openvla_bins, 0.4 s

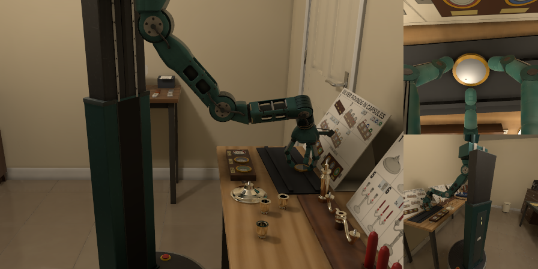R 372 108 1467, 0 95 32, -53 27 -80, 56, tips 0 -36 153, 32 18 152, -32 18 152. Base. Camera 602, 0 -95 -32

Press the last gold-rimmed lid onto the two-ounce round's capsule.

128 129 128 128 128 128 84 128 133 128 124 126 128 132 126 127 128 128 128
